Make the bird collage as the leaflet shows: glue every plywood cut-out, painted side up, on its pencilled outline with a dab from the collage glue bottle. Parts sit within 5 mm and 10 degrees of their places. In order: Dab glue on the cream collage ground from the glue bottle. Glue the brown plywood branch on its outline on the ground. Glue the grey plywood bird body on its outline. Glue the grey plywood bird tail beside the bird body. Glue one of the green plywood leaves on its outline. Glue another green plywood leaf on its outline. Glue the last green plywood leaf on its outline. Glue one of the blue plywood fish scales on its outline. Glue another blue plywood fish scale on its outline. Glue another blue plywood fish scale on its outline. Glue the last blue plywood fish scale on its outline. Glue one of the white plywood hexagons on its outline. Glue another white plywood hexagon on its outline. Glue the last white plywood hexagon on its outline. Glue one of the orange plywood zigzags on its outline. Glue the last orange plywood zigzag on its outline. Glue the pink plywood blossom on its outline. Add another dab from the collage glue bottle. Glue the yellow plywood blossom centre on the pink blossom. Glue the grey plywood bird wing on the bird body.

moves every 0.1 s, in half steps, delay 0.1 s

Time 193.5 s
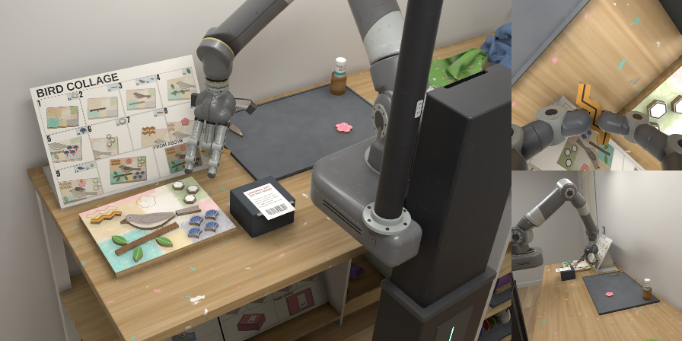C537 R478767624497599488473487405006t500482658i530614666m500511660r470610668e551630622

R401500423500484500500
R398500429499486503500
R397500432499486503500e426538480
R395498436500484500500e423544475
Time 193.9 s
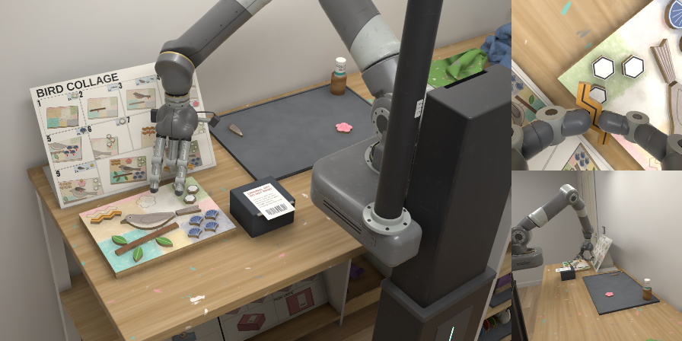C537 R456767607498599487485487402006t500482658i530613667m500511660r470610668e534636617

R393500437500484500500e421548467
R395500436501484502500
R402502440501486502500
R411504447501488502500
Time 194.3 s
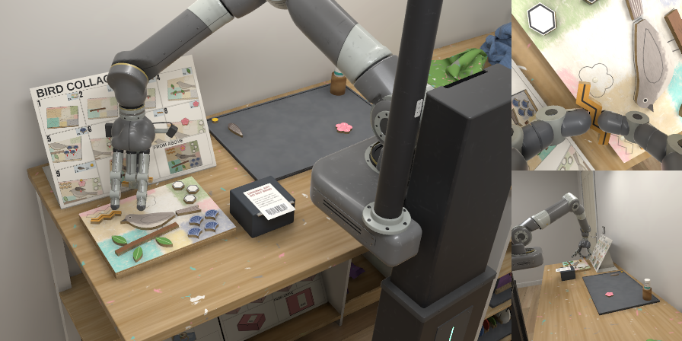C537 R432767593500599487497487401006t500482658i530613667m500511660r470610668e516646610

R429518457499490503500
R448532469499492503500
R471538483501492502500i500503498m500496498r500499501
R489534493501494502500t500503498i500502499m500495497r500497502
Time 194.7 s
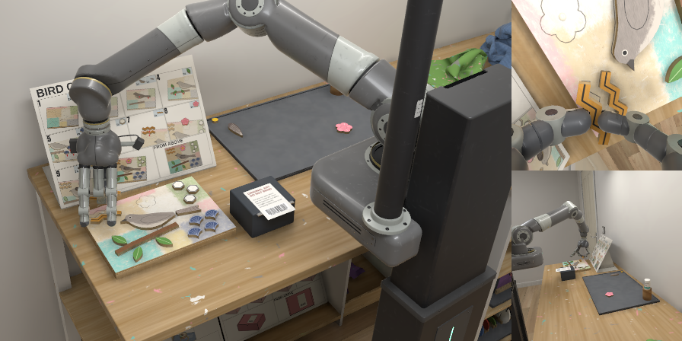C537 R416771583502599487505487401006t500482658i530613667m500511660r470610668e503658601

R497520499i500501499m500496498r500496503
Ri500501499r500498501
Rr500501499
Ri500504497
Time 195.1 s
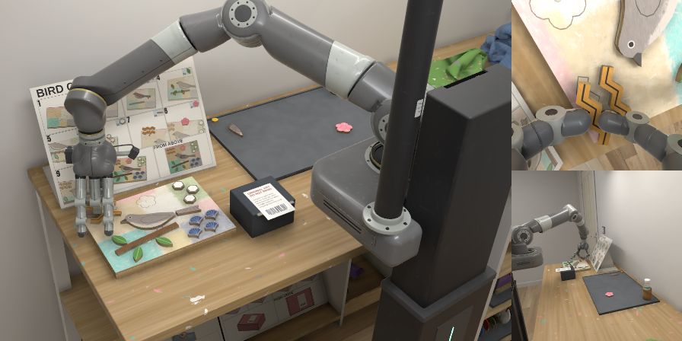C537 R414775582502599487508487401006t500482658i530612667m500511660r470607670e501662600

Rr500503498
hold
hold
hold
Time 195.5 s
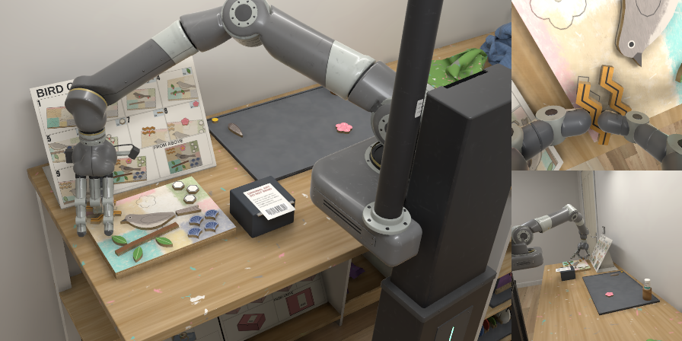C537 R414775582501599487508487401006t500482658i530614666m500511660r470610668e501662600

hold
R503506501500496500500
R502514499500494500500
R502516499
R500512500
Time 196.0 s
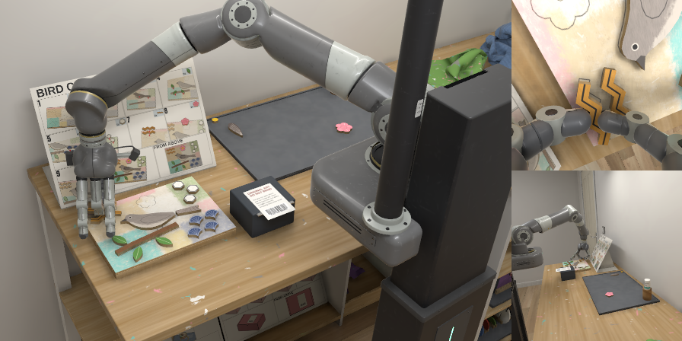C537 R414777582501599487510487401006t500482658i530614666m500511660r470610668e501663600

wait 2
R500500500
hold
Rt500502499m500497499
Rt500501500i500501500m500499500
R500498500t500499500m500501500
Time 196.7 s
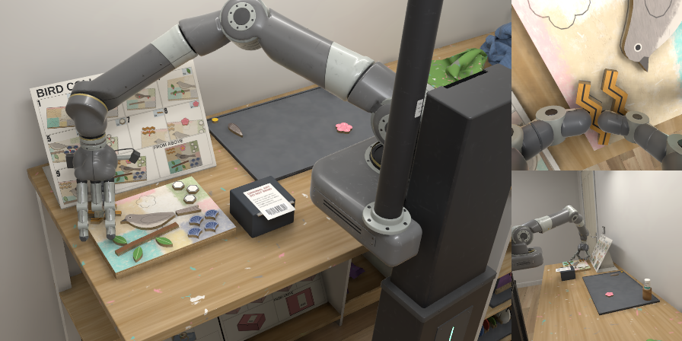C537 R414779582502599487510487401006t500482658i530614666m500511660r470610668e500664600

Rt500498500m500502500
Rt500496500i500501500m500504500
Rt500498500i500504497m500505500r500506496
Rt500500499i500507495r500510493
